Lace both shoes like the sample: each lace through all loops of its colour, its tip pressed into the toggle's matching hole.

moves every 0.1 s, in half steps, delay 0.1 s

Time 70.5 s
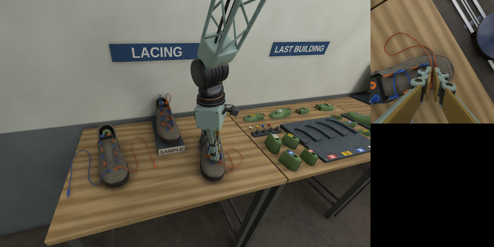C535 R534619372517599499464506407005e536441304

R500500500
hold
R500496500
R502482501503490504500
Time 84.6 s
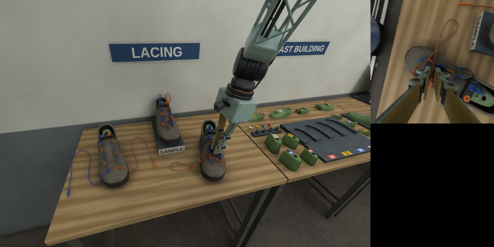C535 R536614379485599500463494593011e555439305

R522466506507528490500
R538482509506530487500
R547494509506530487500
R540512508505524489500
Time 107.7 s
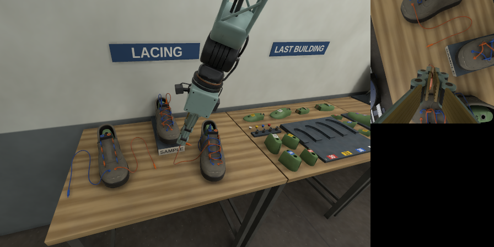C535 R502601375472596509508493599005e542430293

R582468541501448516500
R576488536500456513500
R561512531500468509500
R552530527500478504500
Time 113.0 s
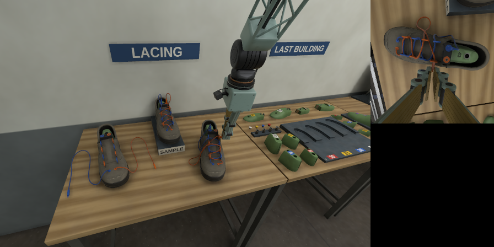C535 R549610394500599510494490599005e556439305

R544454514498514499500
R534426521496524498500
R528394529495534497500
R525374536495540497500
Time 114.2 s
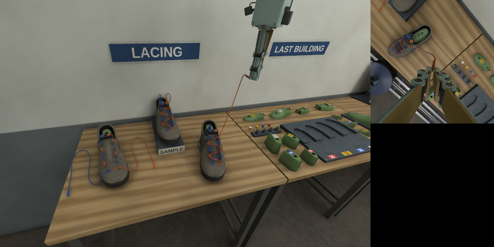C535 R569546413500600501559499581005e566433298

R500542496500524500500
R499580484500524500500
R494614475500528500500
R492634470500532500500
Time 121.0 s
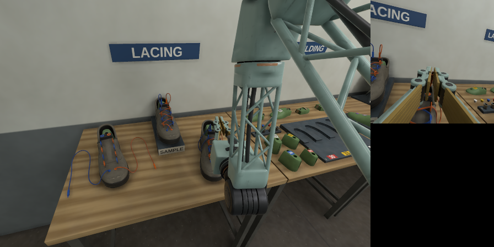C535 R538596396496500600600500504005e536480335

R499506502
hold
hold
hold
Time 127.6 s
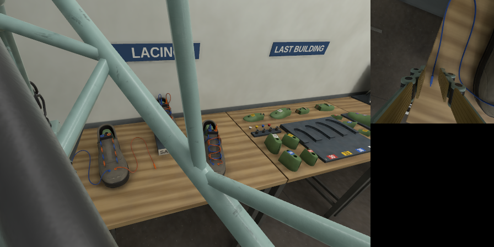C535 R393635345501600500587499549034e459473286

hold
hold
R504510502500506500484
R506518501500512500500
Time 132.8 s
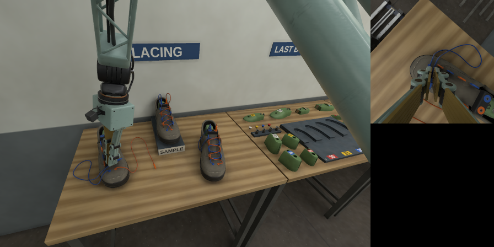C535 R434619360483598489424495565005e495454299

R497500501507500494510
R500498500501498498505
hold
R500500500
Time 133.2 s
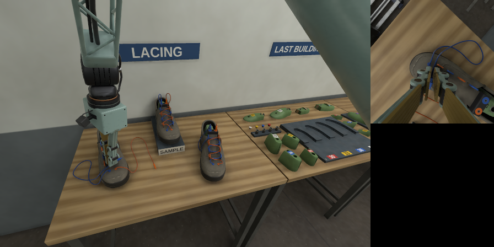C535 R434619360489599496424495565011e492453295

R500498500500502500500
R500482500503512499500
R500464500507524499513
R507460503508530497500
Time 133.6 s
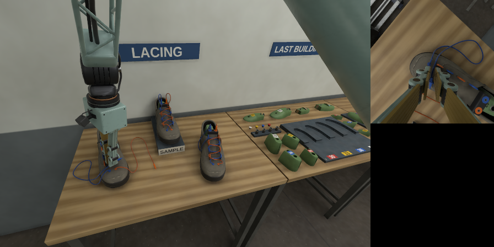C535 R433618360489599496426495567011e492452295

R516472512509532495500
R529486523509532495500
R535496528509532495500
R532510526507526494500
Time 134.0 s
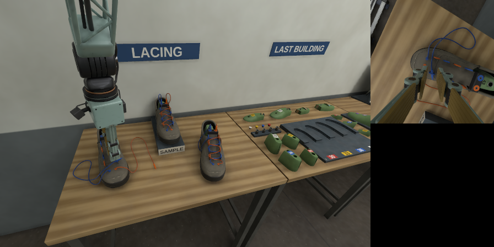C535 R437611363492600505443491582024e495446290

R523520517504518495500
R510528507502510496500
R502534501
R498532499
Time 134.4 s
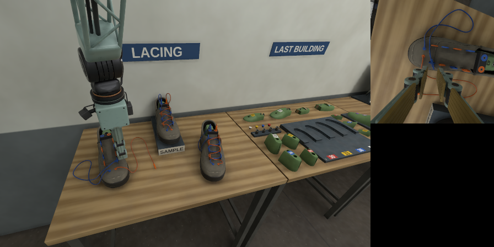C535 R442614367495599509456490589024e495447292

R498524499
R498512499
hold
hold
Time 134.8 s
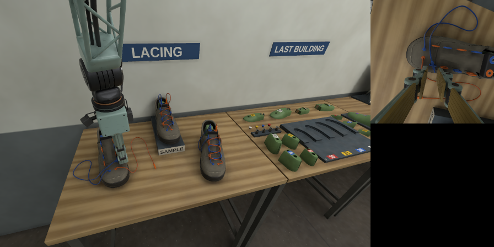C535 R441620367495599509456490589024e493450293

hold
R500500500500500500476
hold
hold
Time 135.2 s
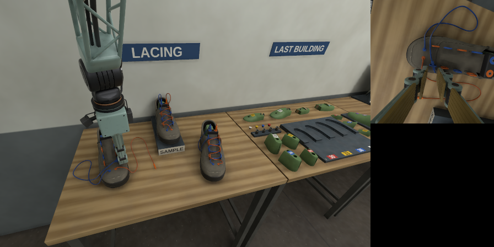C535 R441620366495599509456490589024e493450293

hold
hold
hold
R504500502
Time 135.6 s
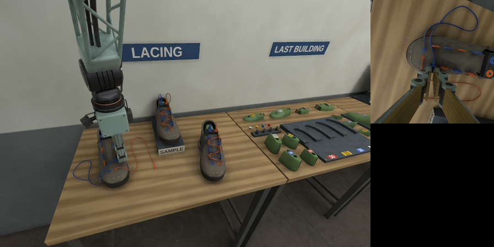C535 R441620366495599509456490589005e493450293

R520500509
R535496519
R545490526500502500500
R544478528500504500500
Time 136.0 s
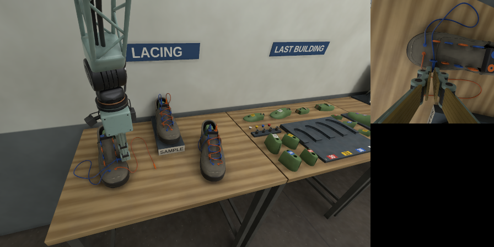C535 R446619369495599509456490589005e497449295

R536454531500512500500
R527426533498518499500
R517396539496526498500
R512376545496532498500
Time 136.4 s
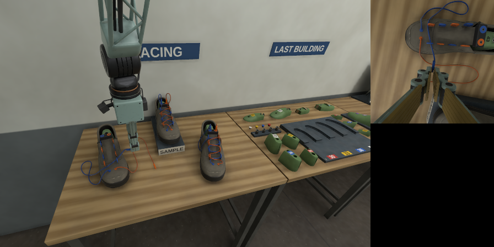C535 R453610375495599509463490592005e503445294

R509360546496534498500
R508356548498536499500
R509354551498538499500
R511354552497538501500
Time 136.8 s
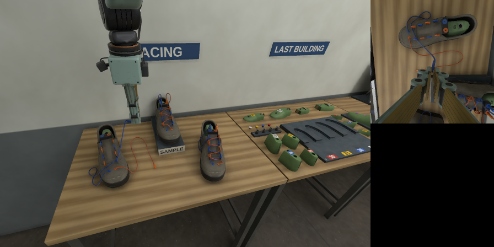C535 R455582384497600508487492599005e509438290

R509354551497536501500
R510356549497536501500
R510358549497536501500
R510360549497536501500
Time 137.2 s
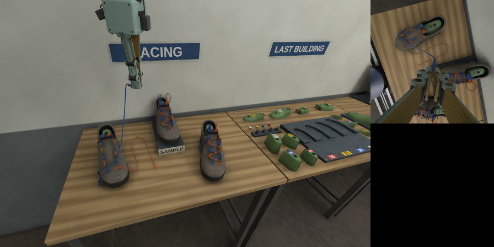C535 R457550395498600506514494599005e513436289

R507374545497532501500
R505398536497528501500
R504434524499526502500
R504472511500524500500
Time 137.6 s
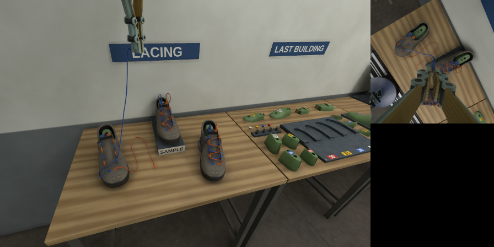C535 R459523404498600505537496593005e514440294

R502524492500522500500
R500568476498520499500
R500604462498524499500
R502624454500528500500
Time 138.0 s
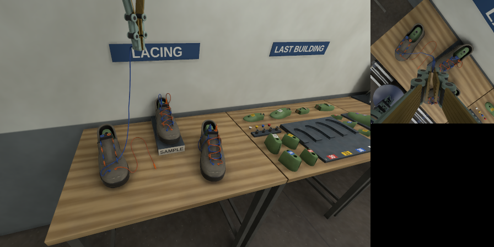C535 R460526403498600504552497586005e515439294

R503636448500530500500
R502638445500532500500
R502642445498532499500
R502642445496532500500
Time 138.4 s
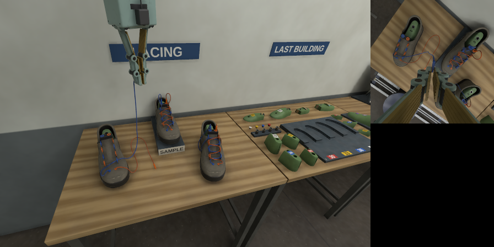C535 R461554392500600504569497572005e514436289

R503640446497532501500
R503642446497534501500
R502642445497534501500
R501640447497532501500
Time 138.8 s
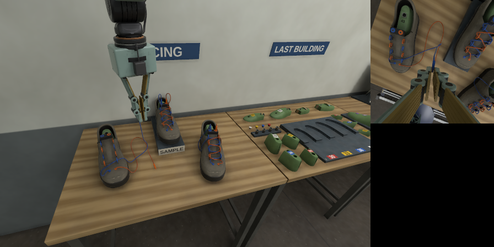C535 R461585381501600502585498553005e510439291

R501642447499532502500
R502636445499530502500
R504616444499526502500
R508594446499520502500
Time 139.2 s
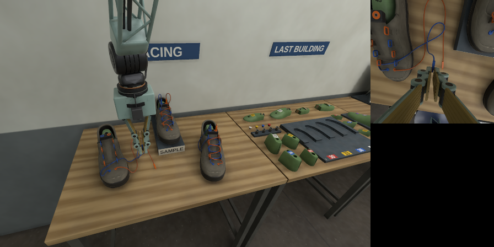C535 R461616370501600501595499531005e503448297

R508568446499512502500
R509552444497506501500
R510538441498504499500
R510532441
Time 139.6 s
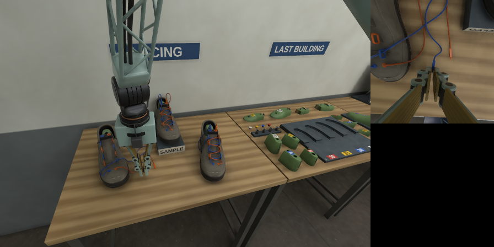C535 R463633356500600500598500520005e499452299

R511526445
R509520458498500499510
R507510477497500501508
hold
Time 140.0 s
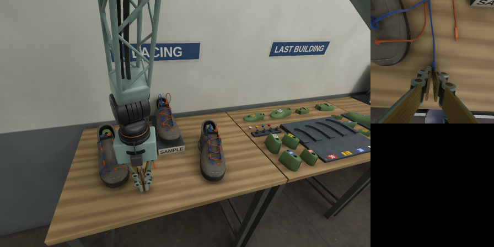C535 R465638346500600501598500520005e497451297

R500500500
R497500501498500499520
R499490506
R497480516
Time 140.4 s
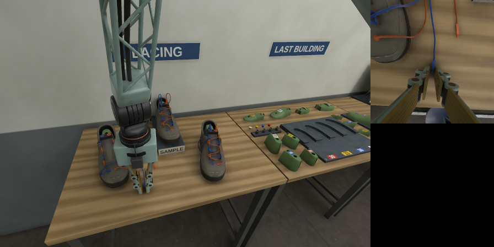C535 R465638346500600500598500520014e497451297

R493482534
R491492547
R491498547
R494498535
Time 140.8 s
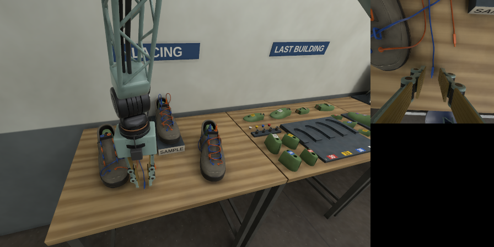C535 R464635352500600500598500520034e498451299

R496498518
hold
hold
hold
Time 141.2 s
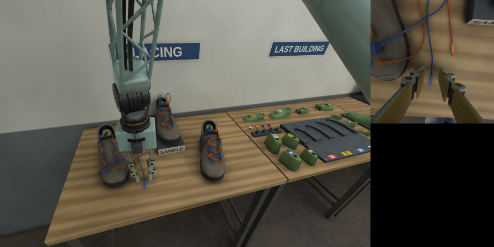C535 R463635357500600499598500520034e499453301

R501510503500500500486
R501520503
R501522503
R500516500500500500473
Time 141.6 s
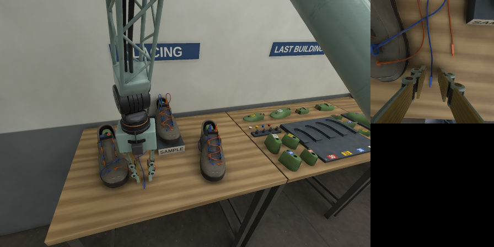C535 R463637357500600500598500520027e498455302

hold
R499504502
hold
R500498500
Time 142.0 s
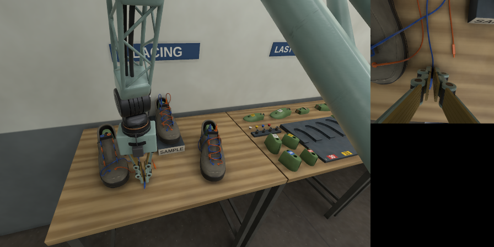C535 R463639357500600500598500520005e498456303

R497478501502504501500
R496452503504512500500
R491434505508530502500
R485434508513548502500
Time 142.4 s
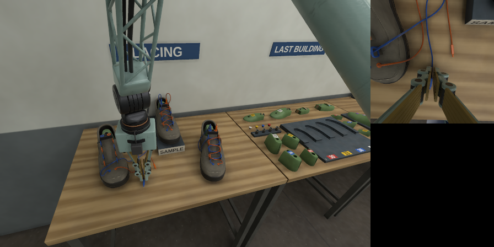C535 R463634358500600501599500516005e499453300

R484440510513556500500
R484450510514554498500
R484458510512550497500
R482460509512550497500
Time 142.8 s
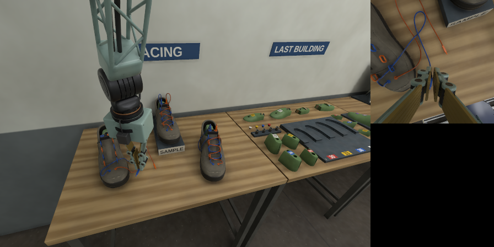C535 R460621359501599510598501478005e499444291

R482462509513550495500
R481462511514550493500
R481462513513554491500
R477460516513556491500
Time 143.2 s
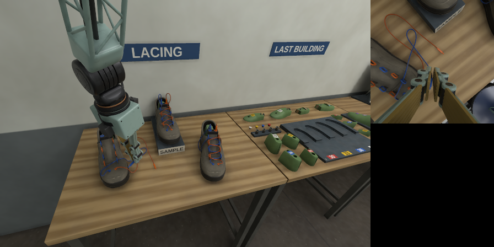C535 R456613362509598518583503445005e496441285

R473462516513562486500
R470462517512566484500
R459472516510568483500
R451486514510566483500
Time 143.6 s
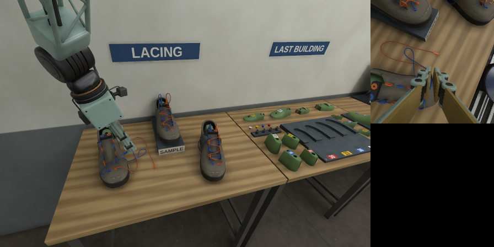C535 R451604365525595518551503414005e488445283

R446508507507550486500
R445530500505532489500
R453538497503518495500
R461536495502512496500
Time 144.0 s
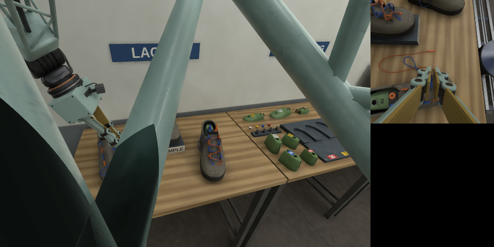C535 R440604367540591510516504401005e474460288

R479522497
R492508498501502503500
R500500500
hold
